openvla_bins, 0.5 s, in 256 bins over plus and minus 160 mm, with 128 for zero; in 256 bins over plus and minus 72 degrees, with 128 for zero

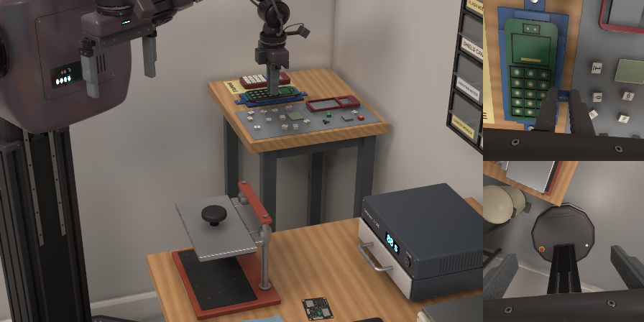R -202 -138 1365, 1 88 47, -71 34 -62, 110. L 82 -190 2112, 1 88 47, 31 44 -84, 13. Base. Camera 880, -1 -88 -47

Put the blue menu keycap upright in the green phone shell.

128 128 128 128 128 128 255 130 113 158 128 130 129 20 128 128 128
